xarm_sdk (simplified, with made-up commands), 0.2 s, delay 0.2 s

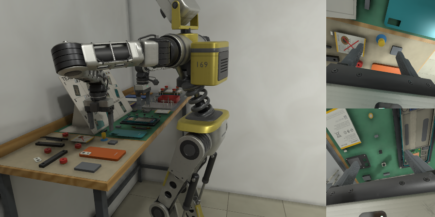R 346 -116 66, 0 0 -100, -19 98 0, 110. L 313 256 64, -1 0 -100, -98 -21 1, 80. Base. Camera -411 991 410, 48 -84 -27, -87 -49 -3
right.set_servo_cartesian([346.5, -116.5, 65.8, 180.0, 0.3, -168.9])
right.set_gripper_position(850)
left.set_servo_cartesian([313.0, 255.8, 63.8, 179.7, 0.0, -77.9])
left.set_gripper_position(621)
base.move(0.0, 0.0, 0.0)

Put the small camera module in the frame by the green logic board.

right.set_servo_cartesian([345.6, -116.9, 43.8, 180.0, 0.3, -168.4])
right.set_gripper_position(525)
left.set_servo_cartesian([313.3, 255.5, 63.8, 179.7, 0.0, -77.9])
base.move(-0.2, 0.1, 0.0)
